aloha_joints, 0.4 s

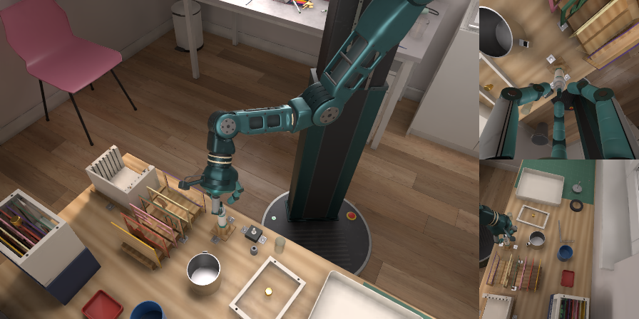R joints 73 22 78 34 -79 120, 275 -421 152, 0 0 -100, -97 22 0, 33, tips 0 -25 152, 21 12 152, -22 12 152. Torso joints 821. Base. Camera 815 -384 959, -65 2 -76, 3 100 0
[1.270, 0.387, 1.357, 0.600, -1.386, 2.095, 0.22, 0.000, -0.025, 0.152, 0.021, 0.012, 0.152, -0.022, 0.012, 0.152, 0.821, 0.000, 0.000, 0.000]

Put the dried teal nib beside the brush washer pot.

[1.268, 0.384, 1.362, 0.599, -1.384, 2.096, 0.17, 0.000, -0.022, 0.152, 0.017, 0.010, 0.152, -0.018, 0.010, 0.152, 0.821, 0.000, 0.000, 0.000]
